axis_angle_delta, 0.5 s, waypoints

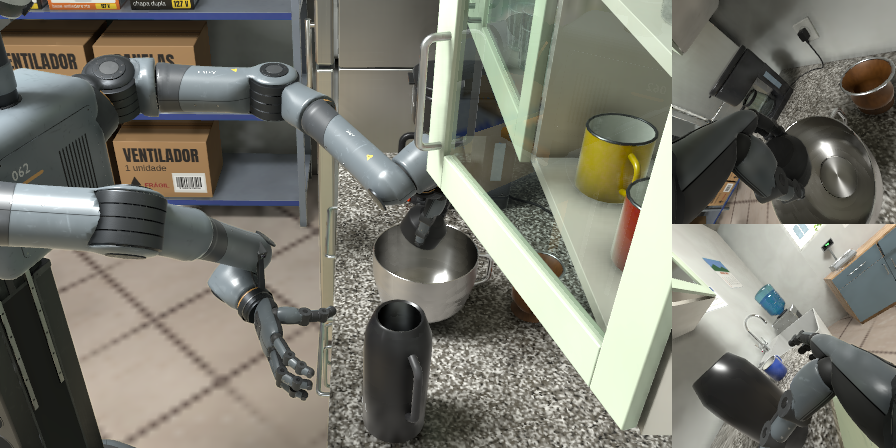R 584 21 148, 97 15 -17, 16 -99 1, 96, tips 17 -33 109, 31 126 110, 6 127 111, -20 127 107. L 667 320 209, -16 1 -99, -6 -100 0, 71, tips 17 -6 124, 28 -93 126, 6 -95 125, -17 -91 121. Camera 912 -745 963, -31 76 -57, 93 37 -1

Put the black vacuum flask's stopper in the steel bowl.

right position: -0.1 0.0 0.0; thumb: 0.0 0.0 0.0; index: 0.0 0.0 -0.1; middle: 0.0 0.0 0.0; ring: 0.0 0.0 0.0
left position: 0.2 -0.2 -9.7; rotation: 0.69 -0.72 -0.07 0.1; gripper: 5.6; thumb: 0.4 -4.1 -0.8; index: -0.1 1.9 0.0; middle: -0.1 2.0 -0.2; ring: 0.0 0.0 0.0
